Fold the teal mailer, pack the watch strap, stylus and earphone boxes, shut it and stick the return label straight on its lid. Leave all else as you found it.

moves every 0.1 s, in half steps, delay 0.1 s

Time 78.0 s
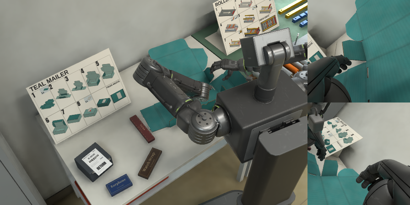C549 R564807556449586511417448522057t512504604i518575605m503574605r490575602l477575592e671755536 L520830529498600502577503436081t513531589i518390590m504390590r489389588l474394569e484739494

R641480551503486510500
R639502551500486500500 Lt503500500
R635524551499484490500
R627548549497484480500 Lt502500500
R615572542498484472500
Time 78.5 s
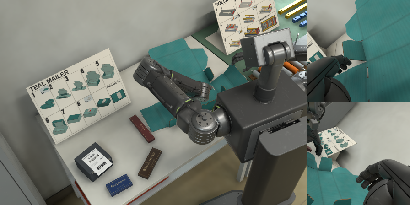C549 R590805566445583508418445513057t512504604i518575605m503574605r490575602l477575592e686752522 L520830529498600502577503436081t513531589i518390590m504390590r489389588l474394569e484739494

R600594535498486464500
R576592525498488466500
R549566515
R524534508499496486500 Lt503500500
hold
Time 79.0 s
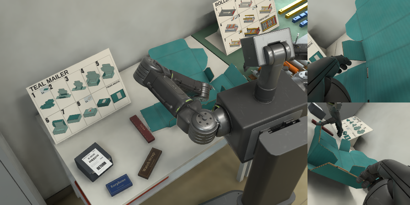C549 R607821572461592503408461506057t512504604i518575605m503574605r490575602l477575592e686752522 L520830529498600502577503436081t512531589i518390590m504390590r489389588l474394569e484739494

hold
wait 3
Lt503500501
R496500498
hold
Lt504500500
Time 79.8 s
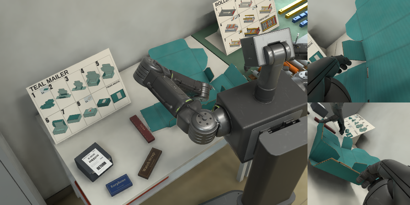C549 R608822572463593503407463506057t512504604i518575605m503574605r490575602l477575592e685753523 L520830529498600502577503436081t512531589i518390590m504390590r489389588l474394569e484739494

hold
hold
R476464494505506508500 L500498498e513494509
R453432489513510517500 L500484496e512478507
R427408479518516525500 L502472494e519462509
R414404470522518528500 L500462494502502502500e520448505
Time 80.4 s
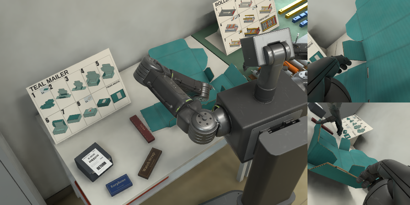C549 R603816572459591507409458507057t512504604i518575605m503574605r490575602l477575592e687751521 L520829529497600502577503436081t515531589i518390590m504390590r489389588l474394569e485737495

R402412463522518526500 L488460497500512500500t499500500e505442492
R393424459520518523500 L474464504496524498500t497500500
R383442454519516517500 L455472513494534496500e449462451
R375460450515516511500 L441480520492540493500e428484433
R371478447510514503500 L428488527492542493500e415506420
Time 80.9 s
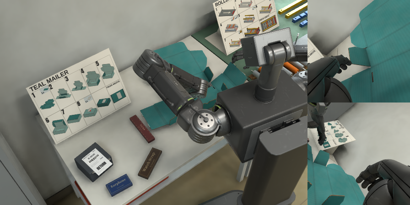C549 R584801566447581525418444511057t512504604i518575605m503574605r490575602l477575592e686753522 L516822529498600501569502427081t513531589i518390590m504390590r489389588l474394569e480728489

R369494445504514494500 L418496531494544494500e410524410
R371516445497512484500 L408506534494542494500e418536410
R377534448490512475500e377500596 L403518536494540496500e429548417
R389550453484510467500 L430544529496530496500e450570443
R406562460478510462500 L466562522e472588472
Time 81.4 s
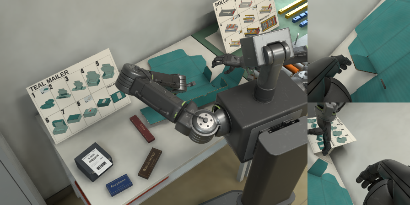C549 R559803556456585528416450519057t512504604i518575605m503574605r490575602l477575592e667756538 L501823536502600495546495411081t513531589i518390590m504390590r489389588l474394569e465734474

R424568467477508460500 L509554515e492582499
R440572474475508460500 L535528512e507556516
R453574479473508460500 L549504513
R463576486473508460500 L551496515
R473578490470506462500 L549498517
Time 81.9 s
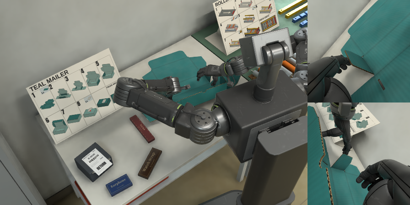C549 R546816551478596516408474529057t512504604i518575605m503574605r490575602l477575592e648753547 L502830539503600495541494409081t513531589i518390590m504390590r489389588l474394569e465744474

R480580495472506464500 L543502517
R488578497480504475500 L531502514
R494572498 L516500505
R500570498494502494500 L489492491
R502568496e480544495 L463482482
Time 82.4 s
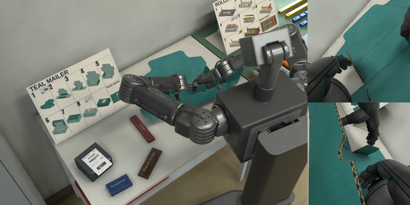C549 R543831550499600501406499534057t512504604i518575605m503574605r490575602l477575592e631752550 L509830542503600495541494409081t513531589i517390590m504390590r489389588l474394569e469746479

R502566496e480540495 L455460481
R500560496e484540493 L460442491
R500544498 L479450517
L497468542
R504524498500500498500m501502501 L510490565e531494544
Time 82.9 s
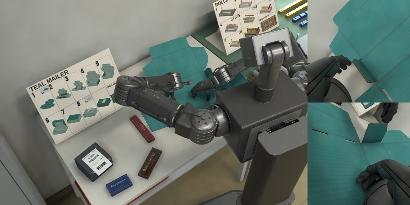C549 R543842549499600500406499535056t512504604i518574605m503572605r490575602l477575592e629759549 L502822541503600495541495409081t513531589i518390590m504390590r489389588l474394569e465740474

Rm501503501 L513500573e537500551
Rt501500501 L510502557e531498540
Le517500521
Rm501504501
hold
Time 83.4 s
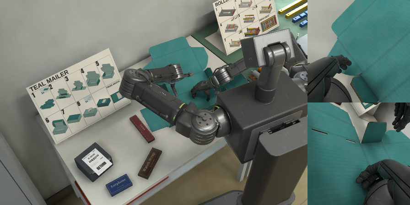C549 R543842550500600500406500535056t513504604i518574605m503572604r490575602l477575592e628759549 L504822551503600495541494409081t513531589i518390590m504390590r489389588l474394569e470740481

Rm501505502
hold
Rm501506502
hold
L498500502
Rm500507502
hold
Ri499501501m500508502
L498500500
hold
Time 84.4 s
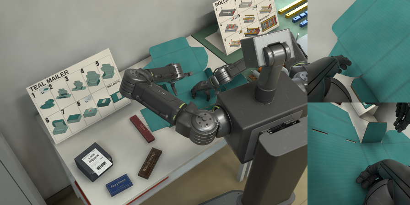C549 R543842550500600500406500535056t512504605i518574605m503572605r490575602l477575592e628759549 L504822552503600495541494409081t513531589i518390590m504390590r489389588l474394569e470740481

R504524498m501509502
Ri500501499m501509501
L500512500
Rt501500500 L502532496
Rm501510501 L505544490500500502500
L505544486
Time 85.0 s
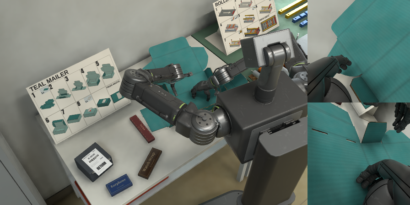C549 R543842550500600500406500535056t513505605i518575605m504573605r490575602l477575592e628759549 L504823551503600495541495409081t513531589i518390590m504390590r489389588l474394569e470741481

L505532484
Rm500510502 L507518480
Rt501499500 L509506479
L512494473
Ri500499500m500511502 L516488465e489492487
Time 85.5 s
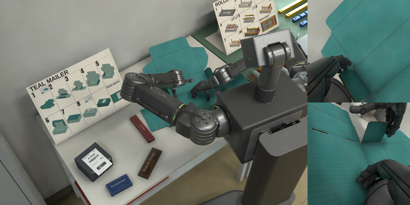C549 R543842549500600500406500535057t513505604i518575605m504573605r490575602l477575592e628759549 L505829548502600495541495409081t513531589i518390590m504390590r489389588l474394569e470745481

Rt501499501 L521484455m500501501e489484485
Ri500499501 L524486445
Rm500512502 L526488440496500498500
L528496436m500504503
L528504436
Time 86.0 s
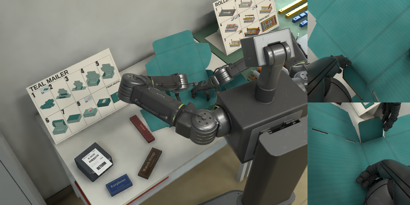C549 R543842549500600500406500535056t513505605i518574606m504573605r490575602l477575592e628759549 L510826539502600496541495409081t513531589i518390590m504386589r489389588l474394569e467743477

L526514440m500506504e491508489
Rt501498500 L524518445
Ri500500499m500513501 L519522455500500500500m500507505
L514524467504500502500m500508505
Rt501497499 L507524478508500503500m500509505
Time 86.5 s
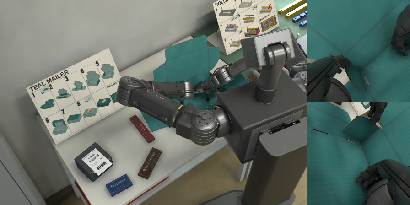C549 R543842549500600500406500535056t513505605i518574606m503573605r490575602l477575592e628759549 L514827529502600496541495409081t513531589i518390590m503386589r489389588l474394569e466745476

Rt501497500 L503522488510500505500m500509505
Rt501497500 L504518498510494505500m500509505
L506514506506486502500
Rm500514501 L509512513504478502500
Rt501496500 L509512519502472500500m500508504e528518534
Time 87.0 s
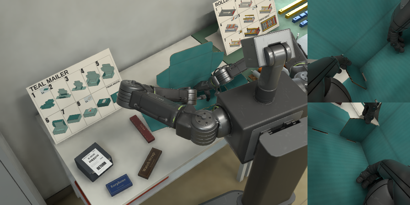C549 R543842549500600501406500535056t512505604i518574605m503574605r490575602l477575592e628759549 L516829526499600503543503410081t512532588i518390590m503389591r489389588l474394569e466749476

Rm500513502 L511512521502470500500e530512538
L509514523500470500500t506500501m499507503e537502545
Rt502495500 L507514518500474500500t507500501m499505503e533496540
Lt507500501
Lm500503502
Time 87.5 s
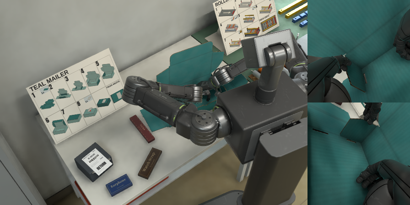C549 R543842549499600501406499535056t512506604i518574605m503575605r490575602l477575592e628759549 L518829529498600504558504419081t511531589i518390590m503393592r489389588l474394569e471749483

Rm501513501 Lt505500500m501502502
Rt503494500 Lm501501502
hold
Lt505500499m501501502
R502524500 Lm502501502
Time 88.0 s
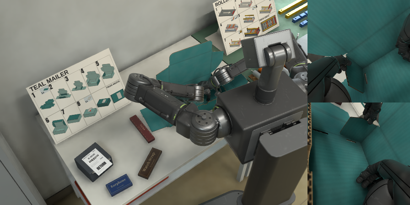C549 R543842549499600501406499535056t512506604i518574605m503575605r490575602l477575592e628759549 L518829530497600504561505421081t513531589i518390590m502391591r489389588l474394569e473749484

Rt503493500
hold
Lt504500501
Rm500513501
Lm502506504
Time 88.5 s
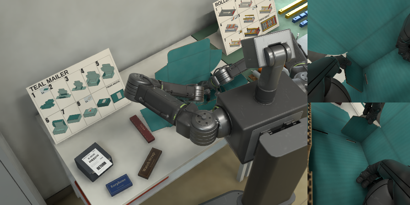C549 R543842549499600501406499535056t512505605i518574605m504574605r490575602l477575592e628759549 L518829530497600504561505421081t513531588i518390590m503387590r489389588l474394569e473749484

L500512504t503500501
Rt503492499 Lt503500500m501506505
Lm501507505
hold
Rt503493500
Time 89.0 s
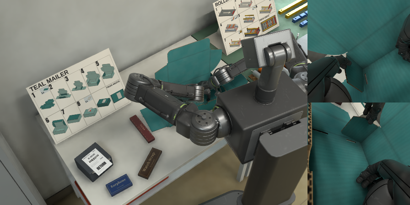C549 R543842549499600501406499535057t513504604i518574605m504574605r490575602l477575592e628759549 L518829530497600504561505421081t513531589i518390590m504387590r489389588l474394569e473749484

R504508500500498502500t502494500 Lm501508505
R510470503503494516500
R520428505506488530500m500512501
R527392510509486543500t500501500m500502500
R541376513511484547500t498505500m500491499 Lm501507506
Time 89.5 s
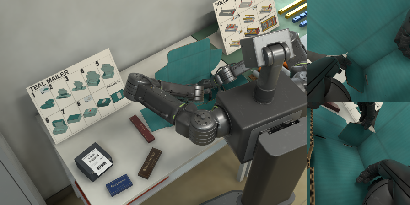C549 R544834550487599503406487530069t515498604i518574605m503586606r490575602l477575592e638759549 L517829530497600505561506421081t513531589i518390590m503389590r489389588l474394569e473749484

R555378518511482549500t498506500m500489499
R569386525511480549500m500492499
R584394532509478549500 Lm501508505
R600402539507478547500
R613416546505476542500
